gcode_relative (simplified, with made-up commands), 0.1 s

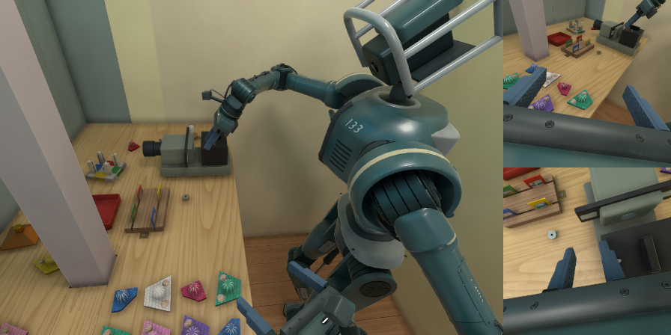R 506 -112 1085, 51 12 -85, 23 -97 -1, 34. L 267 373 1124, 71 -65 -26, -69 -72 -9, 110. Base. Camera 301 613 1547, 6 -80 -60, -99 -13 7

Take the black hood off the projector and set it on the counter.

T1 G91 G1 X-8.0 Y-18.6 Z6.1 A0.8 B-2.5 C-0.1 S34.0
